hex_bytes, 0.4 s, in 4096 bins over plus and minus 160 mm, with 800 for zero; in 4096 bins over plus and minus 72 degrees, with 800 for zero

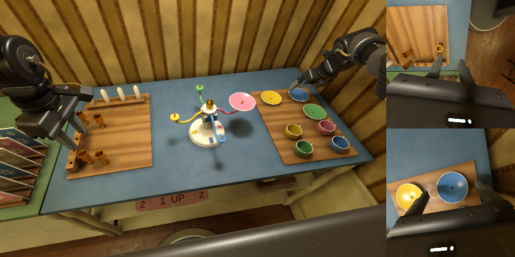R 511 546 644, -4 93 38, 99 0 11, 110. L -288 367 246, 0 100 0, -8 0 -100, 38. Base. Camera 1378, 0 80 60, 100 0 0

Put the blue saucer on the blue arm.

7A78068F4800800800000800800800800800800A71800800800
